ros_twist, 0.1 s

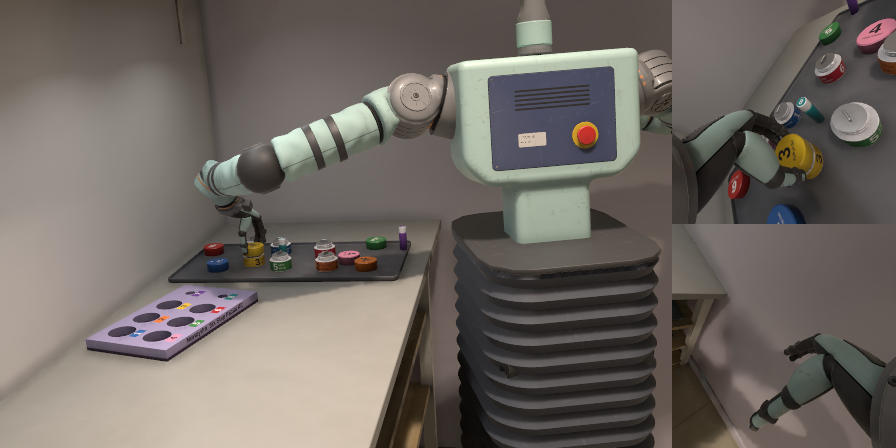R 378 -138 163, 0 0 -100, 100 0 0, 81, tips 13 -10 103, 18 89 104, 3 90 105. L 321 578 48, 0 1 -100, -86 51 0, 40, tips 12 -12 104, 21 -65 105, 4 -64 105. Base. Camera -1452 464 544, 97 -5 -25, -7 -99 -8

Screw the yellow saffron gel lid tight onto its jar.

right_twist: {linear: {x: 0.000, y: 0.000, z: 0.000}, angular: {x: 0.00, y: 0.00, z: 0.00}}
right_gripper: {position: 0.081}
right_thumb: {thumb_x: 0.000, thumb_y: 0.000, thumb_z: 0.000}
right_index: {index_x: 0.000, index_y: 0.000, index_z: 0.000}
right_middle: {middle_x: 0.000, middle_y: 0.000, middle_z: 0.000}
left_twist: {linear: {x: 0.002, y: -0.006, z: -0.002}, angular: {x: -0.01, y: -0.04, z: -1.96}}
left_gripper: {position: 0.026}
left_thumb: {thumb_x: 0.000, thumb_y: 0.000, thumb_z: 0.000}
left_index: {index_x: 0.000, index_y: 0.000, index_z: 0.000}
left_middle: {middle_x: 0.000, middle_y: 0.000, middle_z: 0.000}
cmd_vel: {linear: {x: 0.000, y: 0.000}, angular: {z: 0.00}}
